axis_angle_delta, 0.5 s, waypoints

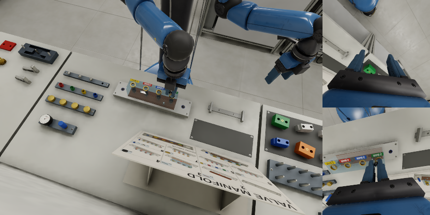R 436 126 961, 0 -1 -100, -1 100 -1, 12. L 248 494 966, 0 0 -100, -57 82 0, 64. Base. Camera 783 180 1534, -43 -11 -90, -30 95 3

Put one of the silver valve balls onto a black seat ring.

right position: 0.0 0.7 -0.6; rotation: 0.91 -0.41 -0.05 0.6; gripper: 0.0
left position: 0.0 0.0 0.0
base: 0.0 0.0 0.0
